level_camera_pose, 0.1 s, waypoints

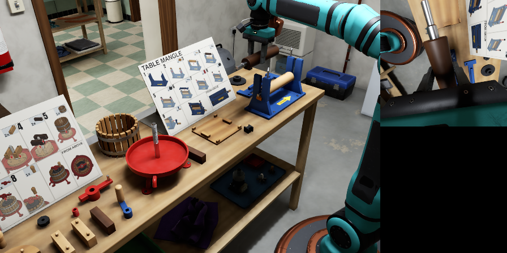R 233 503 1220, -1 100 -1, -70 0 71, 44. Base. Camera 765, -2 55 84, 100 4 0
R558626555499600499430500571044 B500500500

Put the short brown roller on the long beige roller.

R575624570500600500430500572035
